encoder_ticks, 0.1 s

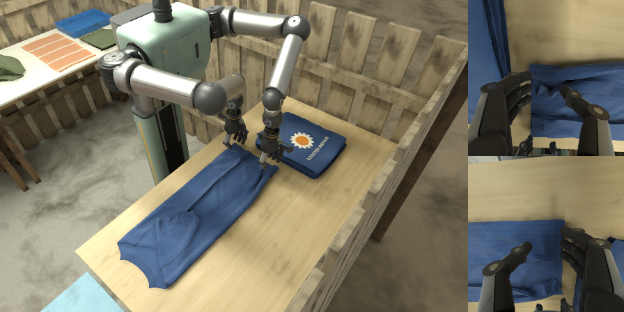R joints 93 -8 -113 112 -67 -6 118, 300 74 58, -1 0 -100, 0 100 0, 46, tips 0 -32 145, 23 31 147, 0 31 147, -23 31 147. L joints 100 16 -123 100 -59 4 -97, 488 75 66, 0 1 -100, 0 -100 -1, 45, tips 0 32 145, 23 -31 147, 0 -31 147, -23 -31 146. Torso joints 763. Base. Camera 977 -710 1056, -45 52 -72, 77 64 -2
3101,1960,759,3321,1288,1979,3385,46,0,-32,145,23,31,147,0,31,147,-23,31,147,3182,2225,651,3187,1372,2092,944,45,0,32,145,23,-31,147,0,-31,147,-23,-31,146,763,0,0,2048

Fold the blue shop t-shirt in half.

3087,1957,744,3306,1297,1967,3373,46,0,-32,145,23,31,147,0,31,146,-23,31,147,3165,2220,643,3173,1383,2080,937,45,0,32,145,23,-31,147,0,-31,147,-23,-31,146,763,0,0,2048
